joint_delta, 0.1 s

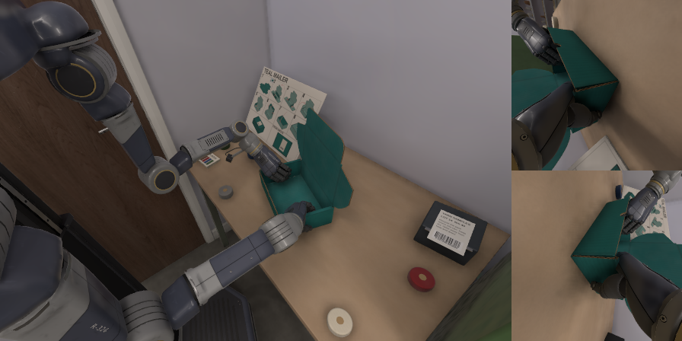R joints -18 11 -6 71 31 -39 -95, 511 27 23, 63 -4 -78, 2 100 -3, 5, tips 16 47 123, 20 67 124, 4 67 125, -13 67 121, -27 67 109. L joints 1 11 31 75 39 -71 -146, 505 285 23, 66 19 -73, -7 98 19, 4, tips 14 -48 123, 20 -68 124, 4 -66 124, -12 -65 121, -27 -68 109. Torso joints 674. Base. Camera 330 -367 649, 9 74 -66, 97 -22 -12

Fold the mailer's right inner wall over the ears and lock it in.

R502498497505504489489495t503525487i500492498m500495498r500498500l500500500 L504504501484501499485496t505474486i500510498m500505498r501502499l500500500 T499 B500500500
